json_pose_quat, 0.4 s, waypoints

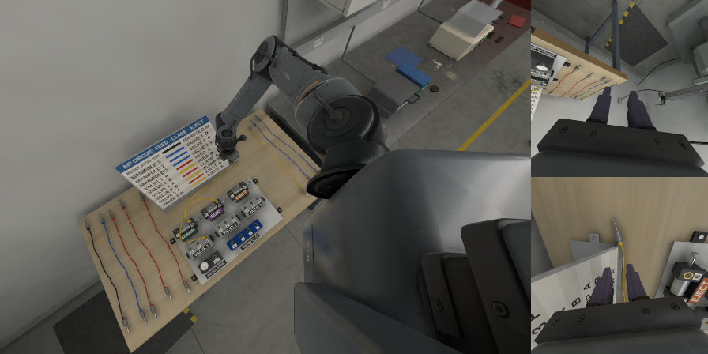R 374 -506 100, 16 -8 -98, -80 57 -17, 26. L 301 277 216, 68 -1 -73, 18 97 16, 31. Base. Head -87 67. Camera 163 -58 965, 2 -39 -92, -100 -5 0
{"right": {"position": [0.374, -0.506, 0.100], "rotation": [0.052, -0.459, 0.884, -0.071], "gripper": 0.026}, "left": {"position": [0.301, 0.277, 0.216], "rotation": [0.366, 0.116, 0.922, 0.041], "gripper": 0.031}, "base": [0.000, 0.000, 0.000], "head": [-1.519, 1.173]}

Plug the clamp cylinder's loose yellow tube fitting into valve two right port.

{"right": {"position": [0.352, -0.547, 0.055], "rotation": [0.047, -0.527, 0.846, -0.072]}}
